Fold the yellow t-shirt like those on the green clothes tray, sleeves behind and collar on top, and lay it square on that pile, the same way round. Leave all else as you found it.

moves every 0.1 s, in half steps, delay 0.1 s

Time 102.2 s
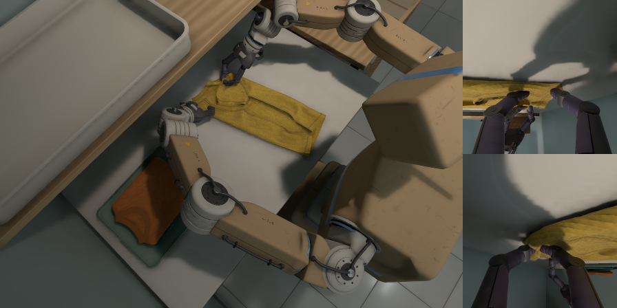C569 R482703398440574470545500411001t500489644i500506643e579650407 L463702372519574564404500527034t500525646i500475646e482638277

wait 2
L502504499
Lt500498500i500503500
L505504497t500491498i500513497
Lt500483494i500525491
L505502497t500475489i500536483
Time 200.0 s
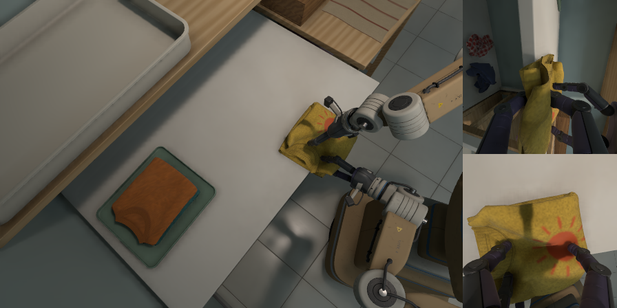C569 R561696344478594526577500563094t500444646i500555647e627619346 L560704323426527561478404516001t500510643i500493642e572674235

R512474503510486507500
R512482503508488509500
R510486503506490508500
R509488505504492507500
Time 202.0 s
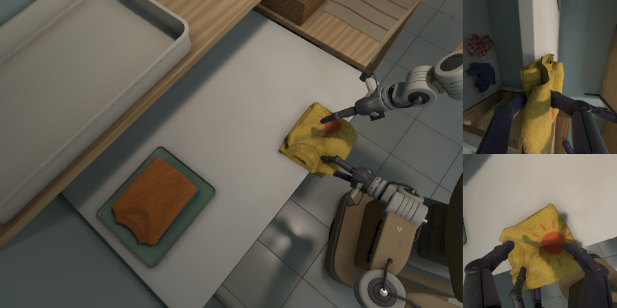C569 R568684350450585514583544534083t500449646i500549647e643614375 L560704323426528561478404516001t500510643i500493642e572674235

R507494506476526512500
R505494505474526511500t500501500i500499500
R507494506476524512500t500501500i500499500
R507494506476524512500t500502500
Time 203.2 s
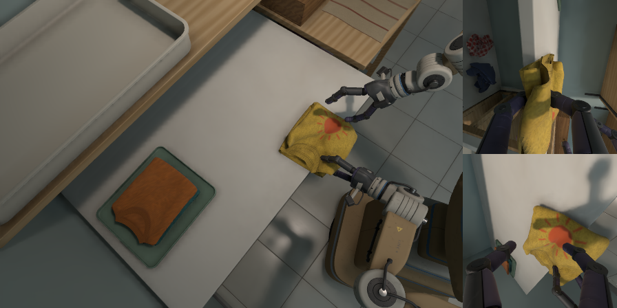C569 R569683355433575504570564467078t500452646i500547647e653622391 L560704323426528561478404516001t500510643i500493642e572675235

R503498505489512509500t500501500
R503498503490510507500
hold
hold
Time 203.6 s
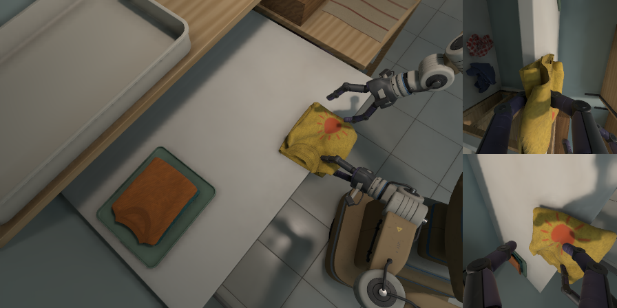C569 R570683356430571503563564456077t500453646i500546647e654623393 L560704323426528561478404516001t500510643i500493642e572675235

R501498498500502500500
hold
hold
hold
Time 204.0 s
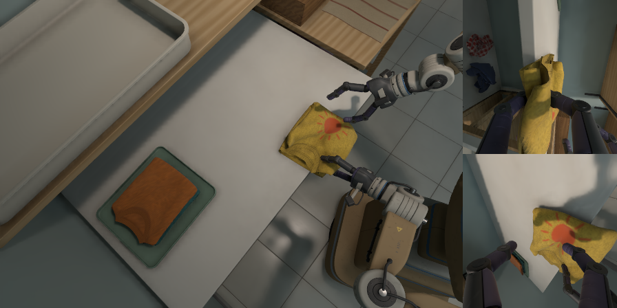C569 R570683356430571504562564455077t500453646i500546647e654623393 L560704323426528561478404516001t500510643i500493642e572675235

hold
R501496496
R500496494
hold
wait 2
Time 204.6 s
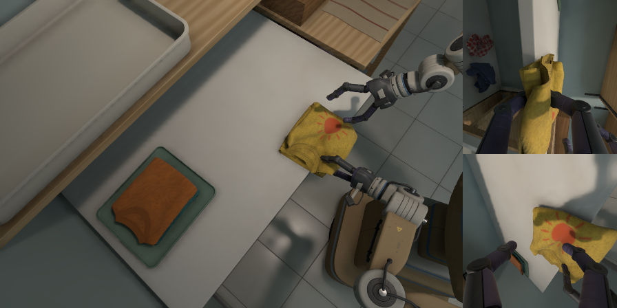C569 R569683356430571504562564455077t500453646i500546647e654623392 L560704323426528561478404516001t500510643i500493642e572675235

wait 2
L501496498
L498496499 B498500500
L494496500 B496500500
L491496502 B493500500
L487496502 B491500500
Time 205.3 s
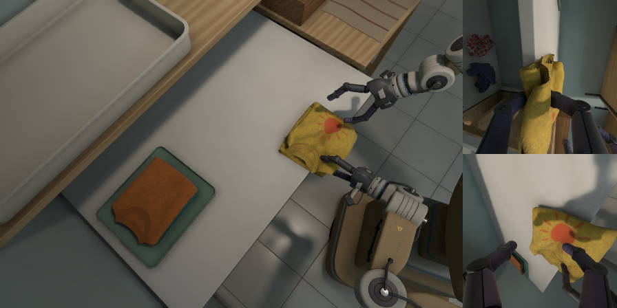C569 R570683356430571504562564455077t500453646i500546647e655623392 L559704323426527561478404516001t500510643i500493642e573671235

L482496503 B490500500
L480496505 B489500500
L476496506 B487500500
L475496507 B485500500
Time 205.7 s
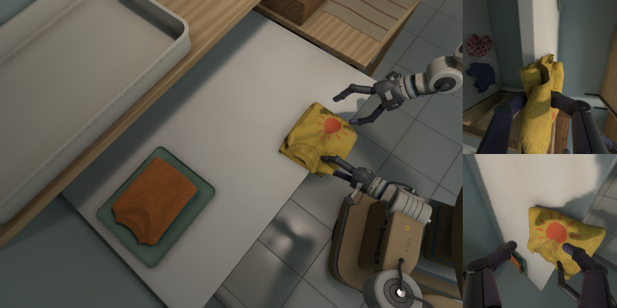C569 R574683354430571504562564455077t500453646i500546647e660623390 L559704323426527561478404516001t500510643i500493642e577664234

L475494507 B484500500
L473496509 B484500500
L471498508 B485500500
L473496509 B485500500
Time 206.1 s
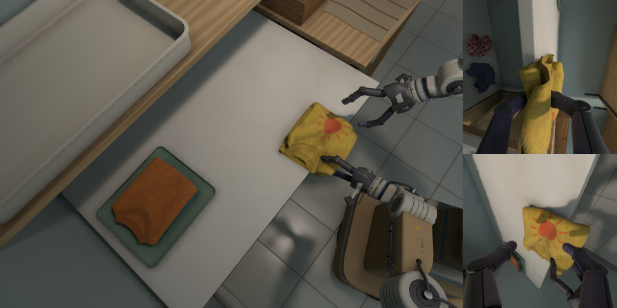C569 R581683352430571504562564455077t500453646i500546647e666623388 L559704323426527561478404516001t500510643i500493642e584656233

L473496509 B484500500
L475496507 B484500499
L477496506 B486500499
L477496506 B488500500
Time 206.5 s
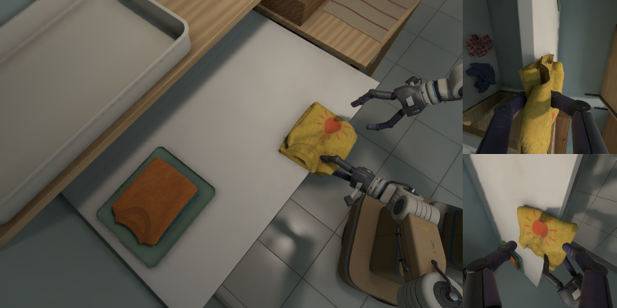C569 R587683350430571504562564455077t500453646i500546647e671623386 L560704323426527561478404516001t500510643i500493642e590654232

L478498504 B489500500
L484496504 B490500500
L489496503 B492500500
L492496500 B495500500
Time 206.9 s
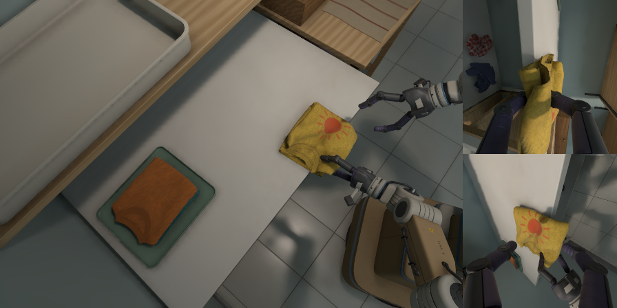C569 R591683348430571504562564455077t500453646i500546647e675623384 L560704324426528561478404516001t500510643i500493642e595652232

L496498499 B497500500
L498498499
hold
hold
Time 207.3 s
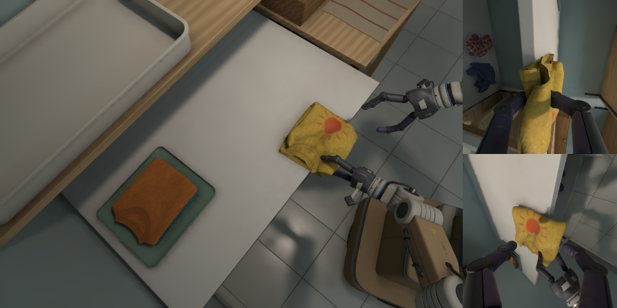C569 R593683347430571504562564455077t500453646i500546647e677623384 L560704324426528561478404516001t500510643i500493642e596652231

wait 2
Ri500501500
R502504494501500502500
R502512492503498505500
R503516490504498507500
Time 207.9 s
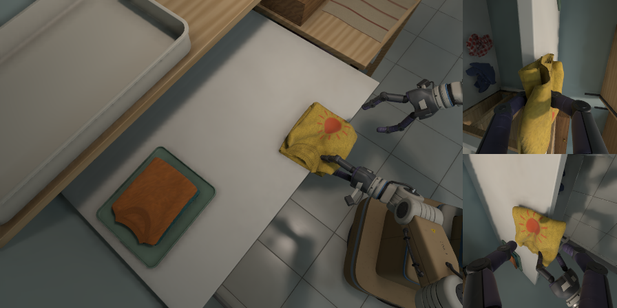C569 R593684347429570504562565456077t500453646i500547647e676624384 L560704324426528561478404516001t500510643i500493642e596652231

R503516490504498509500
R503518490504498509500
R503520490504498509500
R503522490506498510500
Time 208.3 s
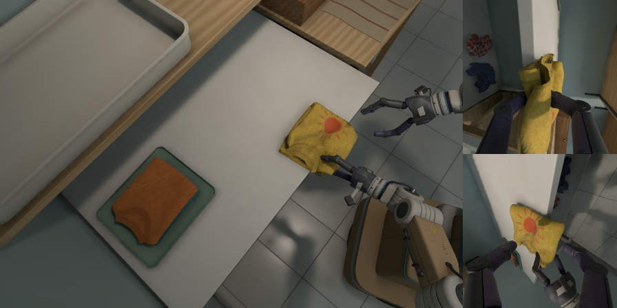C569 R593688346424565505558570459077t500453646i500547647e674627384 L560704324426528561478404516001t500510643i500493642e596652231

R503522490506498510500i500498500
R501522490504498509500i500499500
R501522490506498510500
R499522489506498510500
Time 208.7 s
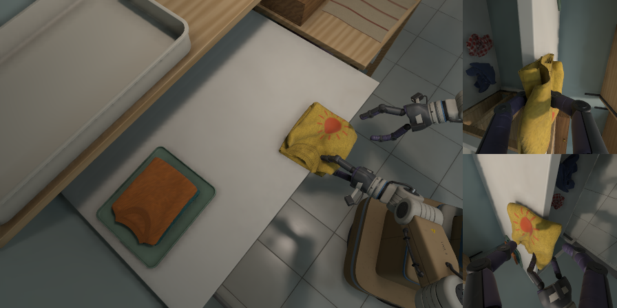C569 R592693344420560506553576462076t500453646i500546647e671631384 L560704324426528561478404516001t500510643i500493642e596652231

R498522491506498510500
R498522493507500510500
R498524493507500510500
R498522493507500510500
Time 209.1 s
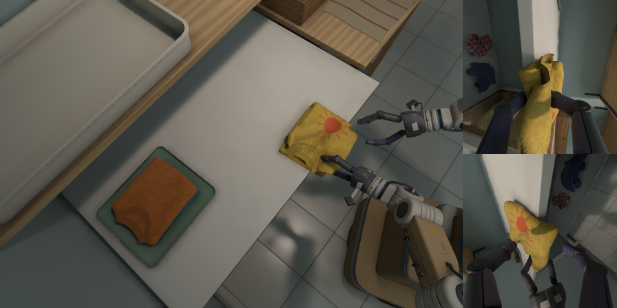C569 R591699343415553508548581466076t500453646i500546647e666636383 L560704324426528561478404516001t500510643i500493642e596652231

R498520493507500510500e479524492
R496518491506500510500e480520490
R498520493506500508500e481524495
R498518493506500508500e482528497
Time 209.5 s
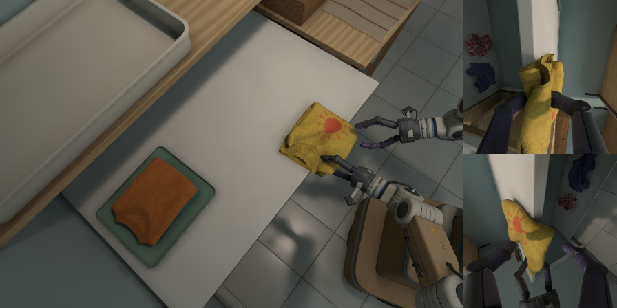C569 R590704342412546510542586470076t500453646i500546647e662640381 L560704324426528561478404516001t500510643i500493642e596652231

R498514491506500508500e484530498
R498514491506500508500e490528497
R498512491504500507500
R502506494
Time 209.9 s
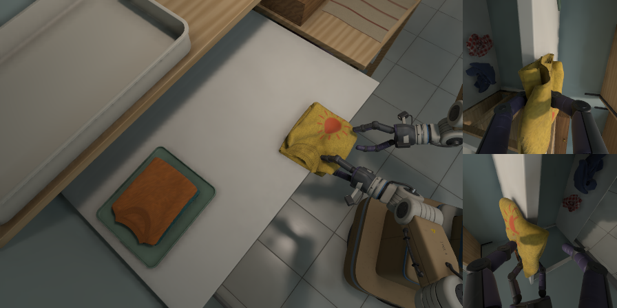C569 R589708342410541512537589474076t500453646i500546647e660646380 L560704324426528561478404516001t500510643i500493642e596652231

hold
R504494495502500501500
hold
hold
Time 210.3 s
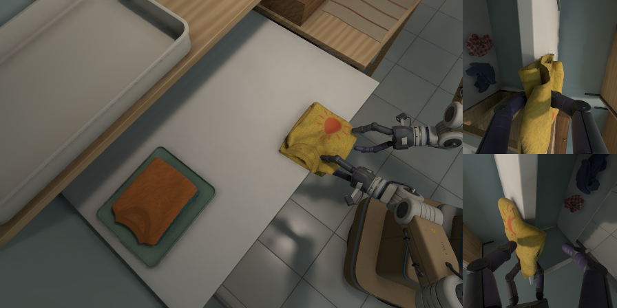C569 R589708341409540513536590475076t500453646i500546647e659646380 L560704324426528561478404516001t500510643i500493642e596652231

R493494496t500499500i500502500
R484492499501502502500t500498500
R474490503505500505500
R472488502504500507500
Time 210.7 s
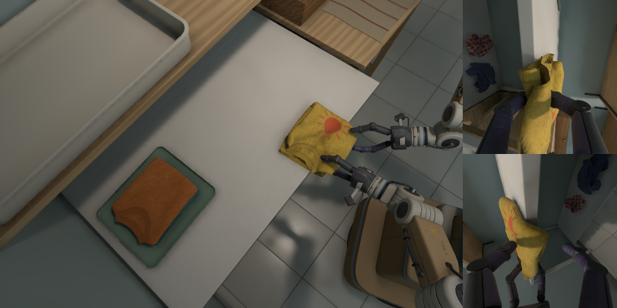C569 R586708342409539514535591475079t500452646i500547647e659644380 L560704324426528561478404516001t500510643i500493642e596652231

R472484504506500508500
R474484505506500508500t500502500i500498500e495484488
R478484504504500507500t500501500i500499500e498490493
R482484505504500507500e499494496
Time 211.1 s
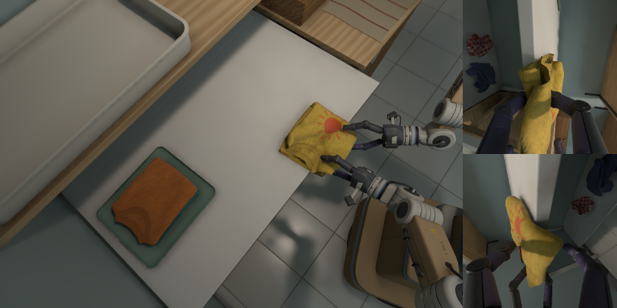C569 R580706344407533515529593479079t500452646i500547647e659641378 L560704323426528561478404516001t500510643i500493642e596652231

R489484501505498505500t500507500i500490500
R496484499505500505500t500504500i500495500
R501482496503500505500t500504500
R504482495503500505500t500504500i500494499
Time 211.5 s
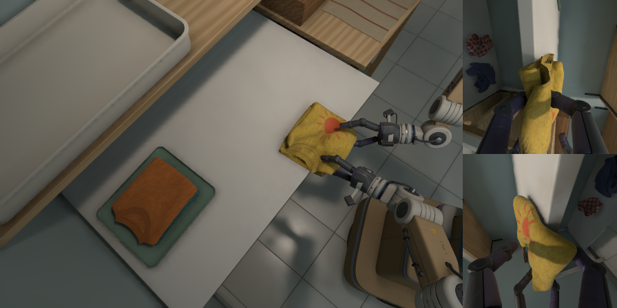C569 R578703345405528516525595482068t500457646i500541647e659640378 L560704324426528561478404516001t500510643i500493642e596652231

R506482493t500513499i500481497
R505484495501500502500t500505500i500496500
R504486495501500502500t500504500i500495500
R504486495t500498500i500506501
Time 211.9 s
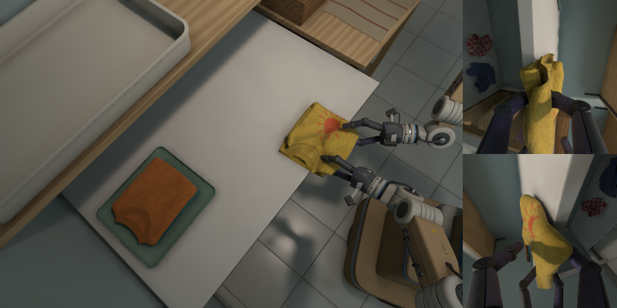C569 R578700344405526516523596483050t500465646i500531646e659639378 L560704324426528561478404516001t500510643i500493642e596652231

R503490497502500501500
Rt500499500
hold
hold
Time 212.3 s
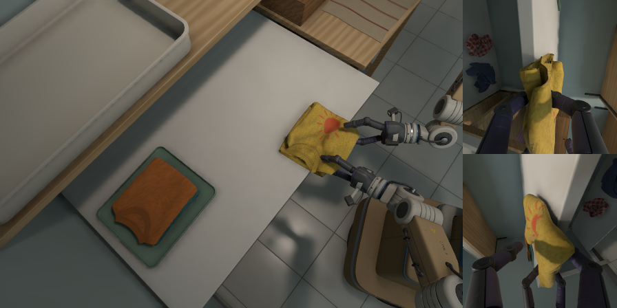C569 R578699344405525516523596484056t500463646i500536646e660640379 L560704324426528561478404516001t500510643i500493642e596652231

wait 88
R501498498499500502500
R501500498t500506500i500491499
R498500499t500504500i500495500
Rt500508499i500488498
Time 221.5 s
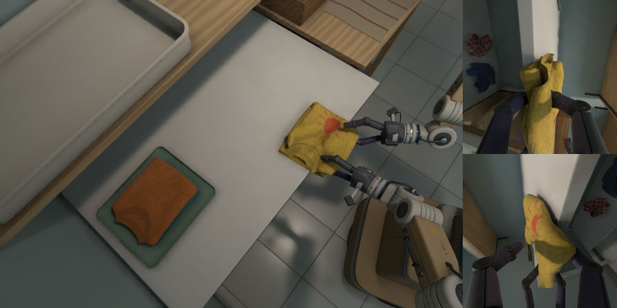C569 R578699344404525516522596484054t500464646i500535646e659638377 L560704324426528561478404516001t500510643i500493642e596652231

R500498500t500519495i500473492
R500500500t500504501i500496501
R498500499t500500501i500501502
R498500499t500502501i500499502
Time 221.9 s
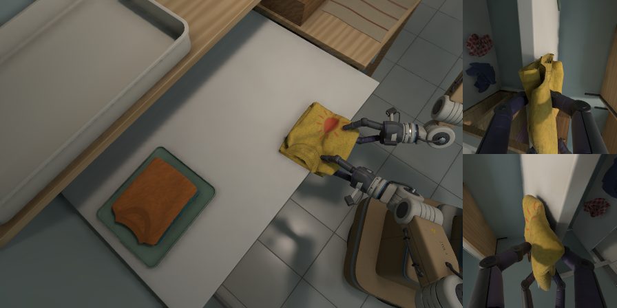C569 R578700345404525516522596484024t500478644i500518644e658637376 L560704324426528561478404516001t500510643i500493642e596652231

R498500501t500510498i500487497
Rt500514496i500481493
R500498500t500499502i500504502
R502500499t500500501i500499501
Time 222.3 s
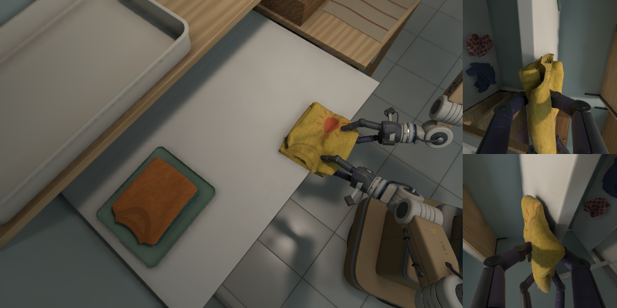C569 R577700345404525516522596484009t500485643i500510642e658636375 L560704324426528561478404516001t500510643i500493642e596652231

R502502499t500506499i500492498
R501502496t500514494i500479491
R501502496t500519491i500473486
R503504497t500520491i500473485
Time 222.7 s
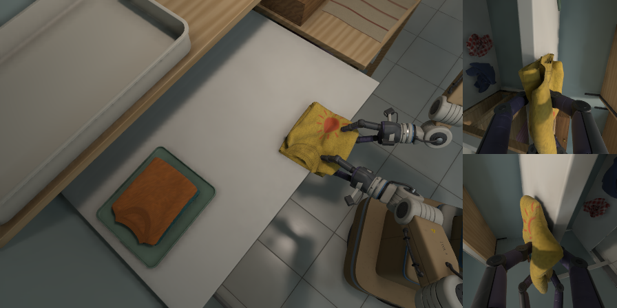C569 R577701345404525516522596484006t500486644i500509643e657636374 L560704324426528561478404516001t500510643i500493642e596652231

R503502497t500522489i500470482
R503502497t500526486i500466477
R503504497t500528483i500462472
R503502497t500529483i500461472
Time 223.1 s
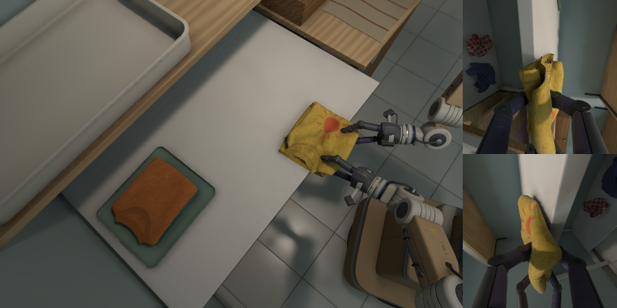C569 R578703345404525516522596484004t500487644i500508643e656636372 L560704324426528561478404516001t500510643i500493642e596652231

R503502497
R502502499
R502500499i500461471
hold
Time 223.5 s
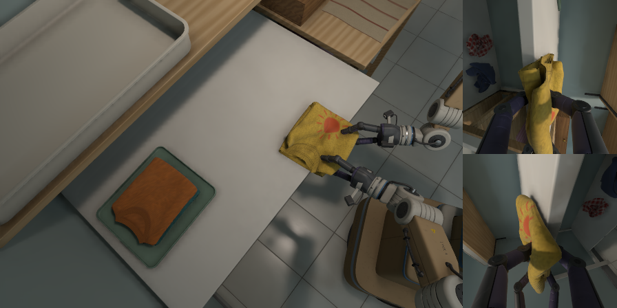C569 R578704345404525516522596484004t500488644i500508643e655635371 L560704324426528561478404516001t500510643i500493642e596652231

hold
hold
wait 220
R501492498 L501490498
R501484498499500498500 L501482498499500498500
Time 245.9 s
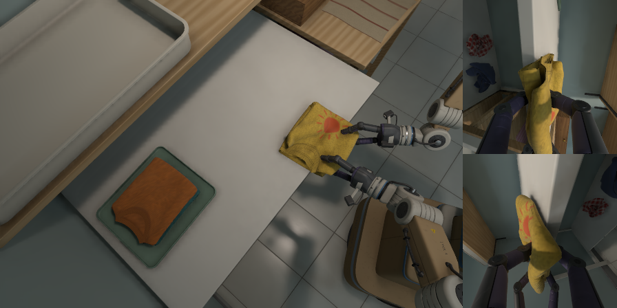C569 R578703345404525516522596484004t500488644i500508643e655636372 L559703324426528561478404516001t500510643i500493642e596652231

R501480498 L501478498
R502476499499500498500 L501476498499500498500
R501474498499498498500 L501476498499500498500
R498472499499500498500e520518524 L500474500499500498500
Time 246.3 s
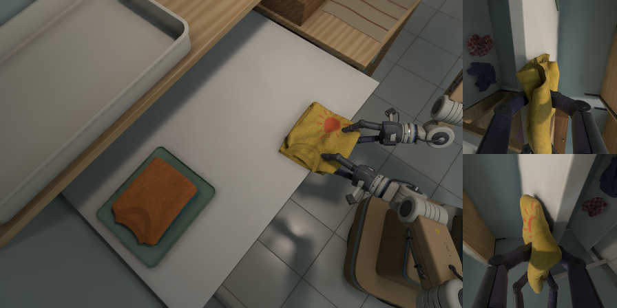C569 R578699345405527515524595482004t500488644i500508643e660639379 L559699324427530561476405518001t500510643i500493642e596650230

R499472498499500498500e516522523 L500472500497500497500
R500470500497500497500 L500470500
R500466500 L498468499499500498500
R498466499499500498500 L498466499499500498500
